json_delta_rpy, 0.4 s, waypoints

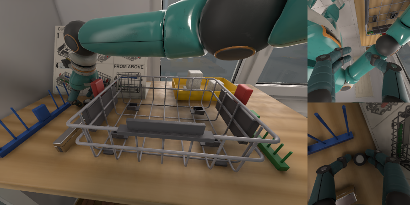R 626 117 20, 42 30 -86, 75 -65 14, 36, tips 0 -27 145, 12 24 146, -12 30 147. L 257 -43 315, -22 -57 -79, 84 -52 14, 33, tips 0 24 143, 12 -25 145, -12 -25 145. Base. Head -16 31. Camera 194 -25 231, 82 -24 -51, -28 -96 0

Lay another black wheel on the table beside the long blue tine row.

{"right": {"position": {"x": 0.1, "y": -3.8, "z": 31.6}, "rotation": {"roll": 0.1, "pitch": -0.2, "yaw": -0.2}, "grip": 0.42, "thumb": {"thumb_x": 0.0, "thumb_y": -10.6, "thumb_z": 0.6}, "index": {"index_x": 0.0, "index_y": 6.4, "index_z": 0.5}, "middle": {"middle_x": 0.0, "middle_y": 1.1, "middle_z": -0.5}}, "left": {"position": {"x": 0.2, "y": 0.1, "z": -0.1}, "grip": 0.36, "thumb": {"thumb_x": 0.0, "thumb_y": 7.5, "thumb_z": 2.7}, "index": {"index_x": 0.0, "index_y": -5.7, "index_z": 1.7}, "middle": {"middle_x": 0.0, "middle_y": -5.1, "middle_z": 1.8}}, "base": {"forward": 0.0, "left": 0.1, "turn_left": 0.0}}
